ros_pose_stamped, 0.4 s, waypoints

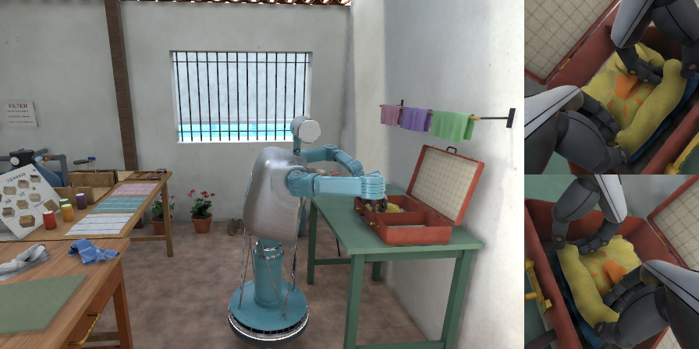R 556 -67 55, -11 0 -99, 86 51 -9, 24, tips 15 29 124, 21 68 125, 4 68 125. L 552 50 55, -11 -1 -99, -98 17 10, 22, tips 15 -28 125, 21 -66 125, 4 -64 126. Base. Camera -88 -1533 682, 3 96 -27, 100 -3 0
right_pose: {position: {x: 0.5560, y: -0.0670, z: 0.0552}, orientation: {x: -0.495, y: -0.867, z: 0.028, w: 0.045}}
right_gripper: {position: 0.0242}
right_thumb: {thumb_x: 0.0146, thumb_y: 0.0290, thumb_z: 0.1244}
right_index: {index_x: 0.0210, index_y: 0.0681, index_z: 0.1248}
right_middle: {middle_x: 0.0037, middle_y: 0.0682, middle_z: 0.1251}
left_pose: {position: {x: 0.5519, y: 0.0499, z: 0.0551}, orientation: {x: 0.644, y: -0.763, z: -0.031, w: 0.043}}
left_gripper: {position: 0.0216}
left_thumb: {thumb_x: 0.0152, thumb_y: -0.0285, thumb_z: 0.1247}
left_index: {index_x: 0.0209, index_y: -0.0659, index_z: 0.1252}
left_middle: {middle_x: 0.0044, middle_y: -0.0643, middle_z: 0.1256}
base: {forward: 0.0000, left: 0.0000, turn_left: 0.000}

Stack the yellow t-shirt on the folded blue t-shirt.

right_pose: {position: {x: 0.5580, y: -0.0668, z: 0.0701}, orientation: {x: -0.496, y: -0.867, z: 0.028, w: 0.045}}
right_gripper: {position: 0.0000}
right_thumb: {thumb_x: 0.0170, thumb_y: 0.0511, thumb_z: 0.1172}
right_index: {index_x: 0.0210, index_y: 0.0565, index_z: 0.1216}
right_middle: {middle_x: 0.0038, middle_y: 0.0608, middle_z: 0.1229}
left_pose: {position: {x: 0.5537, y: 0.0494, z: 0.0697}, orientation: {x: 0.644, y: -0.763, z: -0.030, w: 0.043}}
left_gripper: {position: 0.0204}
left_thumb: {thumb_x: 0.0155, thumb_y: -0.0295, thumb_z: 0.1247}
left_index: {index_x: 0.0209, index_y: -0.0649, index_z: 0.1251}
left_middle: {middle_x: 0.0045, middle_y: -0.0648, middle_z: 0.1256}
